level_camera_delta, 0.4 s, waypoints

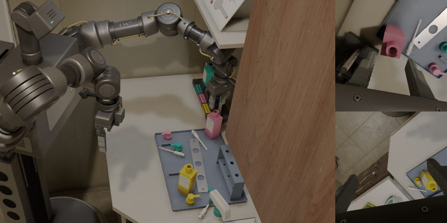R -121 958 939, 0 100 0, 24 0 97, 110. L 273 1139 1326, 0 100 1, -83 0 -56, 48. Base. Camera 1327, 4 67 74, 100 -6 0

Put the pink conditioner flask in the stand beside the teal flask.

R500500501 L500554497498499500500
